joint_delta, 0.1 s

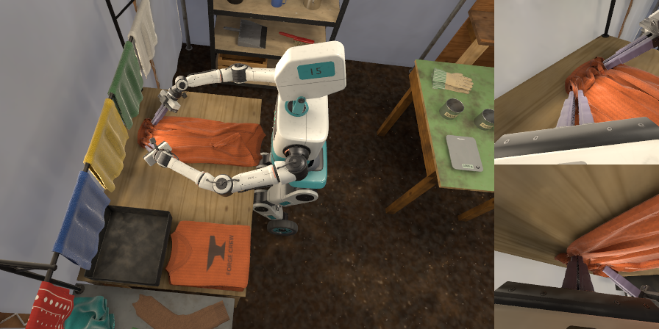R joints 69 18 -62 43 90 -45 -32, 758 -88 824, 54 55 -64, -67 74 8, 3. L joints 73 18 -76 45 -82 38 -27, 754 63 821, 54 -56 -63, -66 -74 9, 8. Torso joints 281. Base. Camera 264 866 2304, -1 -46 -89, -99 -9 6

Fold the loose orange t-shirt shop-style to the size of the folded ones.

R509492496485500482491501 L505494497491501516491499 B500500500
